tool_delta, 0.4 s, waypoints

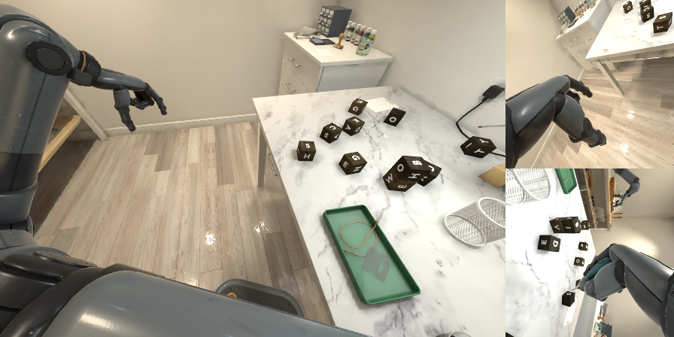R 647 230 332, 6 69 72, -100 0 9, 2, tips 25 36 122, 25 62 126, 6 46 119, -14 43 56. L -294 264 412, -1 100 0, -49 -1 -87, 54, tips 17 1 123, 28 -94 125, 6 -44 75, -13 -40 67. Base. Head 13 50. Camera 439, 0 76 65, 100 0 0

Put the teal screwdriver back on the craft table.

R508499512499499499499t497507498i499489497m500505503r500500500 L500500500500500500499t500499500i500500500m500500500r500500499 B500500500
